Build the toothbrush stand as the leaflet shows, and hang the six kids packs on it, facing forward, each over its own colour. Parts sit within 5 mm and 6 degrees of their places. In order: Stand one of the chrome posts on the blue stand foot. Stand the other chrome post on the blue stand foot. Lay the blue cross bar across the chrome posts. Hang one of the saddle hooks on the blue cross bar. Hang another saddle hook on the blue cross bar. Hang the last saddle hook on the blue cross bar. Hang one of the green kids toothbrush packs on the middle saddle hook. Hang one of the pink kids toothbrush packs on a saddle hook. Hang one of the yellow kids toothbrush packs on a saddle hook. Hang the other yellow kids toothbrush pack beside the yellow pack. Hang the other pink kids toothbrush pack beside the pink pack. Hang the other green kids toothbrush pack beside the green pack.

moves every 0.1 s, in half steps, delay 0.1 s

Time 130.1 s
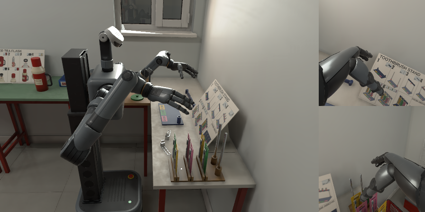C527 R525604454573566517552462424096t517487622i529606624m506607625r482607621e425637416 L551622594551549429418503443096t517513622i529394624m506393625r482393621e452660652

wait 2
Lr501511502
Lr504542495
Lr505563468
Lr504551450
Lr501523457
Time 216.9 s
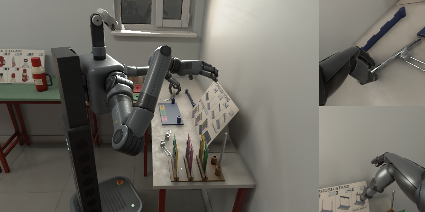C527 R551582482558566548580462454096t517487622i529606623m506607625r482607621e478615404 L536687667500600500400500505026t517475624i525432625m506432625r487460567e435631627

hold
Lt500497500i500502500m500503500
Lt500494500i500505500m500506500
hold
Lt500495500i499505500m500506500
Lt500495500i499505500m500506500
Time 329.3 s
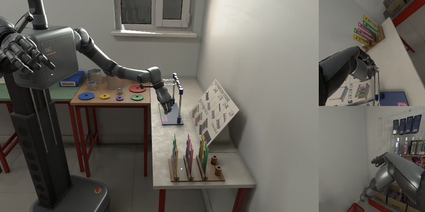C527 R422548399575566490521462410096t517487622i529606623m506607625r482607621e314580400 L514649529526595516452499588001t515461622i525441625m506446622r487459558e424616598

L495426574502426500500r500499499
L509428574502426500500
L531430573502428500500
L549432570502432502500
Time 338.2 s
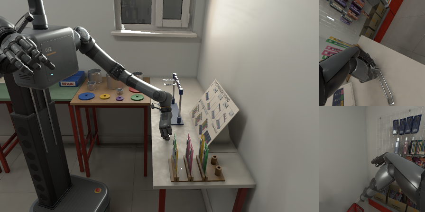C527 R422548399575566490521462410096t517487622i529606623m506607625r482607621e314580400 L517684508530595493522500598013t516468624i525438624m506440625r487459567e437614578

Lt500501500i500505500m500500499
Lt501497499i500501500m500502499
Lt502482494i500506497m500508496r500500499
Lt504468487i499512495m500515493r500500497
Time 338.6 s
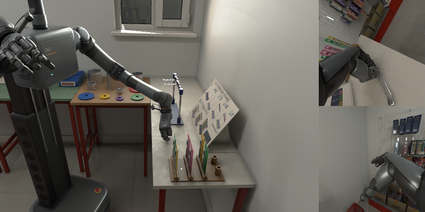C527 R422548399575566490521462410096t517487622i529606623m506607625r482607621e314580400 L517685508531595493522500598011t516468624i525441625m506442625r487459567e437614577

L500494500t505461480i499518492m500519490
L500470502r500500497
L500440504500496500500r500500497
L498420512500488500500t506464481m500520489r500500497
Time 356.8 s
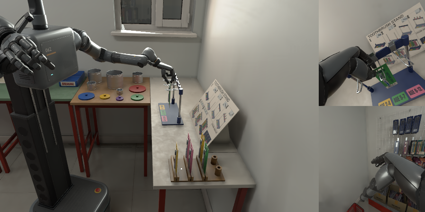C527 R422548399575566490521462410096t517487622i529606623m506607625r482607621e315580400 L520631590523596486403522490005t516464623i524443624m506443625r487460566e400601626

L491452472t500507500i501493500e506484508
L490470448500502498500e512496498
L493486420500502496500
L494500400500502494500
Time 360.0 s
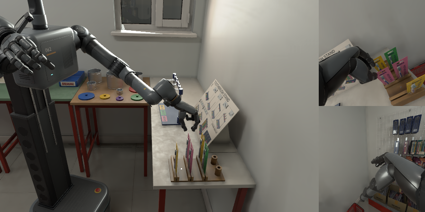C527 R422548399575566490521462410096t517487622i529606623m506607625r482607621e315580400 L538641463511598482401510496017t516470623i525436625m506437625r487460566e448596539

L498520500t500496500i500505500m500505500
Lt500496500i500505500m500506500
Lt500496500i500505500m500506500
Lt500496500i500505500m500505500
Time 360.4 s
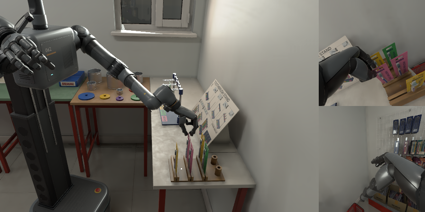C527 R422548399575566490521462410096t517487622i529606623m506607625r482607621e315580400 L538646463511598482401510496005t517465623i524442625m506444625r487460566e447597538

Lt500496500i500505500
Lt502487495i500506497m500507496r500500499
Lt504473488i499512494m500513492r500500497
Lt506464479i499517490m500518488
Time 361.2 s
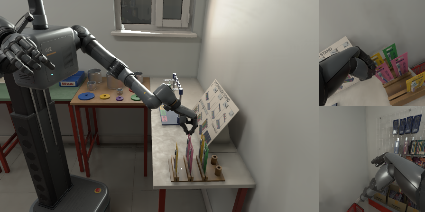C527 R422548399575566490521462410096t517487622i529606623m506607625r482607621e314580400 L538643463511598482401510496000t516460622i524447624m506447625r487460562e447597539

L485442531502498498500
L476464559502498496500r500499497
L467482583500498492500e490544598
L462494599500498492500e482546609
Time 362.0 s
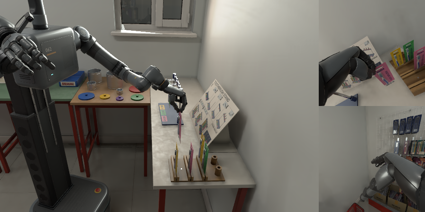C527 R422548399575566490521462410096t517487622i529606623m506607625r482607621e314580400 L527629493520596483402520493000t516460622i524446624m506447624r487458557e443610572

L458498602502498494500
L458498604500498494500e444504596
L460498607500500494500
L460498605500500496500
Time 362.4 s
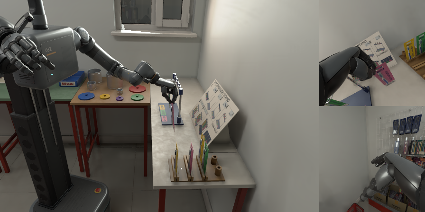C527 R422548399575566490521462410096t517487622i529606623m506607625r482607621e314580400 L518628515526595484404525492000t516460622i524446624m506447624r487458557e431614593

L458498604502498498500
L460496603502498498500
L462496603e423466581
L464498601500500500500e423458573
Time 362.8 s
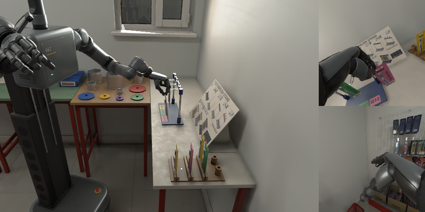C527 R422548399575566490521462410096t517487622i529606623m506607625r482607621e314580400 L510628538530594485405528491000t516460622i524446624m506447624r487458557e415611612

L470498597e424458561
L489502590e436464546
L505506578e457470530
L516510561e475480519
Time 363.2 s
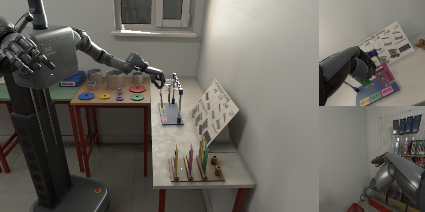C527 R422548399575566490521462410096t517487622i529606623m506607625r482607621e314580400 L504627560530594485405529491000t516460622i524446624m506447624r487458557e399602625

L520510541e490488512
L513504521
hold
L500500500500500498500
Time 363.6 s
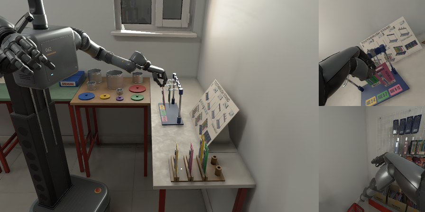C527 R422548399575566490521462410096t517487622i529606623m506607625r482607621e314580400 L507629569530594485405529491000t516460622i524446624m506447624r487458557e396599628

hold
hold
L510508498502502496500
L522516497504502492500
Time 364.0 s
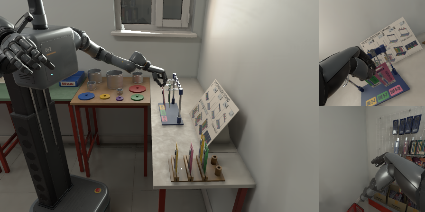C527 R422548399575566490521462410096t517487622i529606623m506607625r482607621e314580400 L507629569530594485405529491000t516460622i524446624m506447624r487458557e396599628

L526514499
L524506501
L522504501
L520504501500502500500
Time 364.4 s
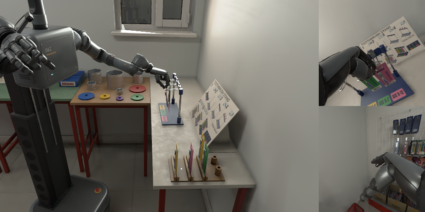C527 R422548399575566490521462410096t517487622i529606623m506607625r482607621e314580400 L512632569533593487406533493000t516460622i524446624m506447624r487458557e399601625

L512502502
L504500500500500500500
hold
hold
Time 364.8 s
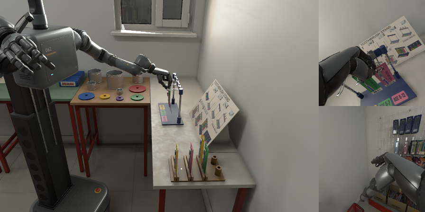C527 R422548399575566490521462410096t517487622i529606623m506607625r482607621e314580400 L515632569533593487406533493000t516460622i524446624m506447624r487458557e401602625

L514498503500498506500
L528496503500496510500
L534496503498496512500
L530498503498496510500
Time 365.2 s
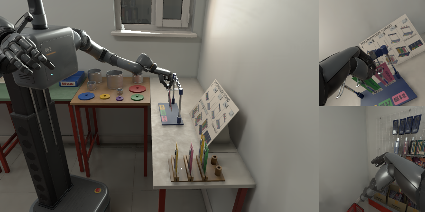C527 R422548399575566490521462410096t517487622i529606623m506607625r482607621e314580400 L518632569530595487405529492000t516460622i524446624m506447624r487458557e405601624

L516498503500498506500
Le508490502
hold
hold
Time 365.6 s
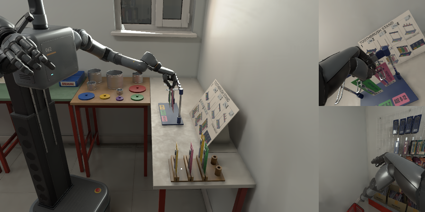C527 R422548399575566490521462410096t517487622i529606623m506607625r482607621e314580400 L522632570525596487403524490000t516460622i524446624m506447624r487458557e410599624

Lt504474488i499514494m500515491r500499500
L502500498t501491497i500505498m500506497
Lt500501500i500499500m500499500r500501500
Lt500501500i500499500r500501500
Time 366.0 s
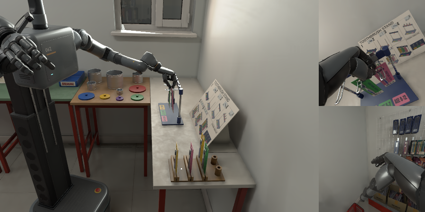C527 R422548399575566490521462410096t517487622i529606623m506607625r482607621e314580400 L522632570525596487403524490000t517460623i524446624m506447625r486457557e410599624

Lt500501500i500498500m500498500
hold
Lt500500499
hold
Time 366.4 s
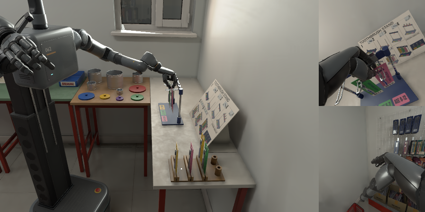C527 R422548399575566490521462410096t517487622i529606623m506607625r482607621e314580400 L522632570525596487403524490002t516463623i524443624m506445625r487458557e410599624

hold
hold
hold
hold
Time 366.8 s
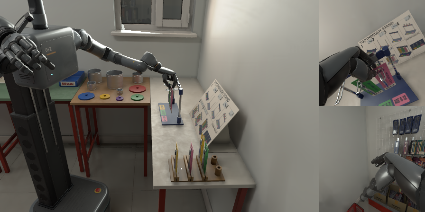C527 R422548399575566490521462410096t517487622i529606623m506607625r482607621e314580400 L522632570525596487403524490003t517463622i524443624m506445625r487458557e410599624

L496474500
L492450500
L490448500m500499500r500500501
L492460498t500500501m500498500r500501505
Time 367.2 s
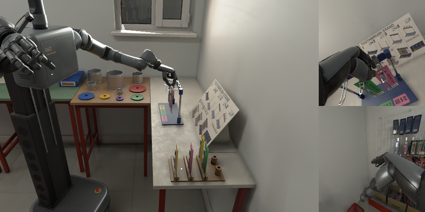C527 R422548399575566490521462410096t517487622i529606623m506607625r482607621e314580400 L521627570525596487403524490002t517463622i524443624m506445625r487458557e410596625

L496478500t500501501r500501505
Li500499500r500501506
Lr500500505
Lr500500504
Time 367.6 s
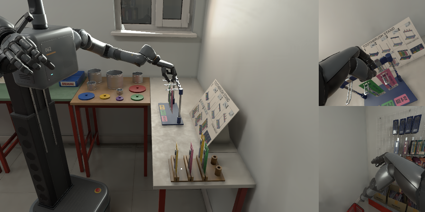C527 R422548399575566490521462410096t517487622i529606623m506607625r482607621e314580400 L520621570525596487403524490004t516463623i524443624m506443625r487460562e410594626

hold
hold
R500498500 Lr500500501
R500492500e500492500 L500502500e500492500
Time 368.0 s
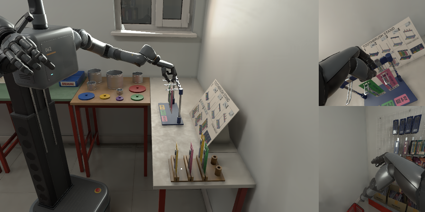C527 R422548399575566490521462410096t517487622i529606623m506607625r482607621e314580400 L520621570525596487403524490005t516464623i524442624m506443625r487460566e410594626

R500484500e500484500 Le498488500
R500478500e500478500 Le496486496
R500472500e500472500 L500502500e494486494
R500466500e500466500 Le494482494
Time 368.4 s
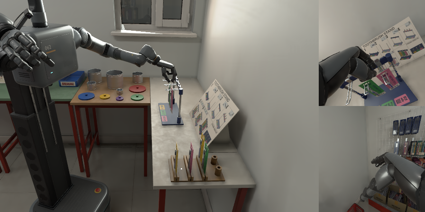C527 R422545399575566490521462410096t517487622i529606623m506607625r482607621e315577400 L520621570525596487403524490005t516464623i524442624m506443625r487460567e410592626

R500464500e500464500 Le492480494
R500462500e498462502 Le492478492
R500462500e498462502 Le492478492
R498462500e500462500 Le492478492
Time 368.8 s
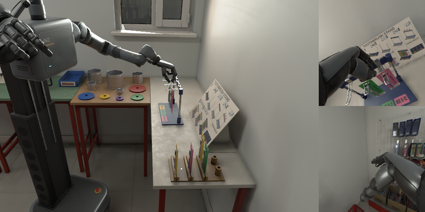C527 R422537399575566490521462410096t517487622i529606623m506607625r482607621e315569400 L520621569525596487403524490005t516464623i524442624m506443625r487460567e409588624

R498462500e500462500 Le492480492
R500466500e500466500 Le492480492
R500470500e500470500 Le494482492
R500476500e500476500 L498500500e496486494
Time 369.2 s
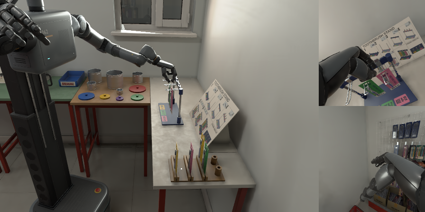C527 R422528399575566490521462410096t517487622i529606623m506607625r482607621e314560400 L520621569525596487403524490005t516464623i524442624m506443625r487460567e407583622

R500482500e500482500 Le496490496
R500488500e500488500 L500498500
hold
hold
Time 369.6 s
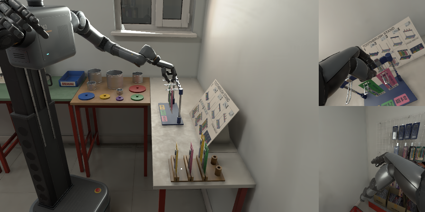C527 R422524399575566490521462410096t517487622i529606623m506607625r482607621e314556400 L520622569525596486403524490005t516464623i524442624m506443625r487460567e407581621

hold
hold
L498498502
L494498504 B502500499
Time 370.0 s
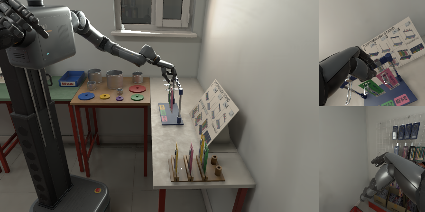C527 R422524399575566490521462410096t517487622i529606623m506607625r482607621e314556400 L520621569525596486403524490005t516464623i524442624m506443625r487460567e407581621

Re494492502 L490500506 B504500498
R498500498 L488500508 B507500497
Re490492506 L484500507 B509500496
R498500498500502500500e486488505 L478500509 B512500495
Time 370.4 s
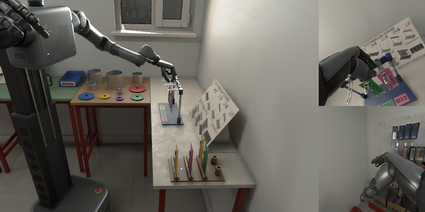C527 R423524398575566489521462410096t517487622i529606623m506607625r482607621e314556400 L520621570525596486403524491005t516464623i524442624m506443625r487460567e407580622

R498500498e488488506 L473502513500498500500 B513500494
R498500498e490492506 L471500517 B514500494
L469500519 B514500494
L467500521500498500500 B515500494
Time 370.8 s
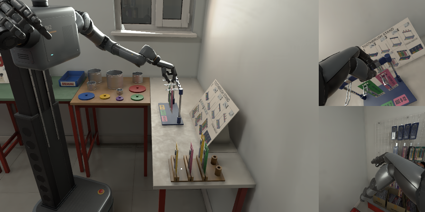C527 R426524395574566487518462410096t517487622i529606623m506607625r482607621e315553401 L520621568525596486403524491005t516464623i524442624m506443625r487460567e408579622

L467500521 B515500494
L469500521500498502500 B514500495
L471500521500496502500 B513500495
L473500517 B512500495
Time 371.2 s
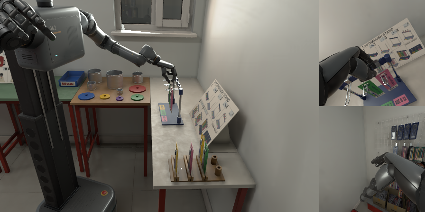C527 R430524392574566486517462409096t517487622i529606623m506607625r482607621e319553400 L520621569525596486403524491005t516464623i524442624m506443625r487460567e408577622

L475500515 B511500496
R500500502e506504496 L479500513 B509500497
R502500502e510508494 L485500513500498500500 B506500498
R504500502e512508492 L492500510
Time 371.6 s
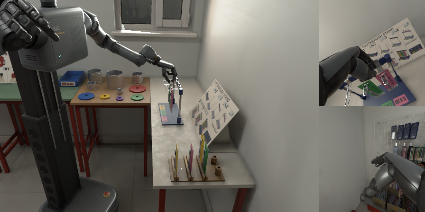C527 R433524390574566485516462409096t517487622i529606623m506607625r482607621e323554398 L520621569525596486403524491005t516464623i524442624m506443625r487460567e408575622

Re510506494 L494500506
R500498502500498500500 L496498504
R500498502e512510494 L496498504
hold
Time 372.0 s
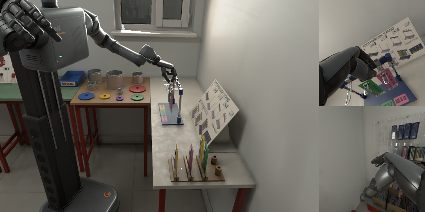C527 R434524390574566485516462409096t517487622i529606623m506607625r482607621e325555397 L520621570525596486403524491005t516464623i524442624m506443625r487460567e407575622

L502502500
R502500500
L500500500500498500500
hold
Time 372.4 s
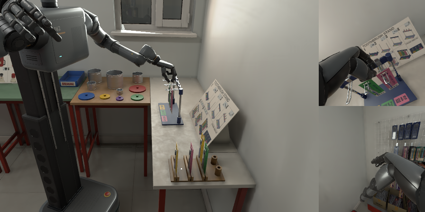C527 R434524390574566486516462409096t517487622i529606623m506607625r482607621e327556397 L520621570525596486403524491005t516464623i524442624m506443625r487460567e407575622

hold
hold
L511498466500500498500t500505501i500495501m500495500
L523496431500502496500t500508501i501492501m500492500
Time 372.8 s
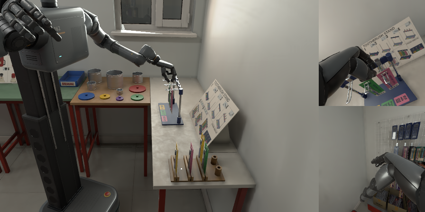C527 R434524390574566486516462409096t517487622i529606623m506607625r482607621e327556397 L520621570525596486403524490005t516464623i524442624m506443625r487460567e407575622

L529492411500502496500i501493500
L532494403500502496500
L534496399500502494500
L532498401500502494500e562540444
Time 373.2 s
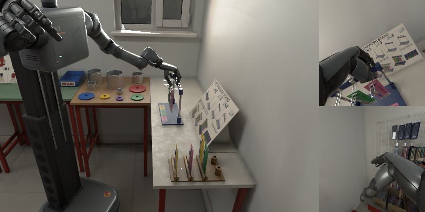C527 R434524390574566486517462409096t517487622i529606623m506607625r482607621e327556397 L525620552528595486404526491020t516471624i525435625m506435625r487460567e418584614

L530500403500502496500e562534442
L532502403500502496500e559532434
L532506403498502496500e553530430
L532510401498502496500e551526426
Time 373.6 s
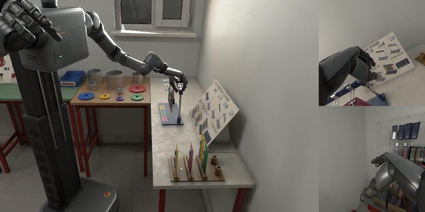C527 R434524390574566486516462409096t517487622i529606623m506607625r482607621e327556397 L533620531531594486405530492020t516471624i525434625m506435625r487460567e431593600

L532514401e549520424
L532516403500502498500e547514422
L532516405498502502500e547506420
L532516403498502506500
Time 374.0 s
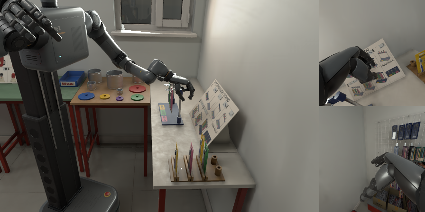C527 R434524390574566486516462409096t517487622i529606623m506607625r482607621e327556397 L540623509532594485405531493020t516471624i525434625m506435625r487460567e443597583

L534516403498502510500
L534514405498502512500
L534514403497502514500
L534514405497502516500
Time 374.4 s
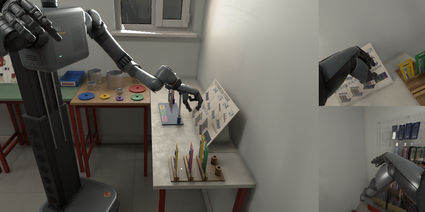C527 R434524390574566486516462409096t517487622i529606623m506607625r482607621e327556397 L547627487525595484403524494020t516471624i525434625m506435625r487460567e453596564

L531518413497502516500
L529524423499500514500
L520532449500500510500
L511532474498500506500
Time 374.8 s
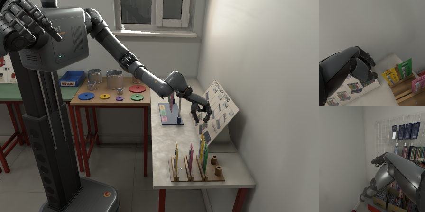C527 R434524390574566486516462409096t517487622i529606623m506607625r482607621e327556397 L553631467513598483401513496020t516471624i525434625m506435625r487460567e461587542

L504520494
hold
hold
hold
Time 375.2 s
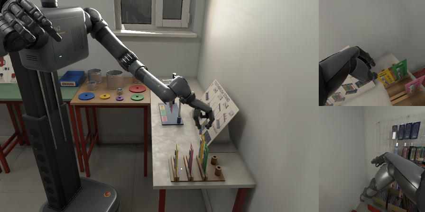C527 R434524390574566486516462409096t517487622i529606623m506607625r482607621e327556397 L554635463511598482401510496020t516471624i525434625m506435625r487460567e462584536

L502524502t500495500i500502500m500504500
L502544502t500492500i500505500m500506500
L502546502
L500534500t500493499i500505500m500506499
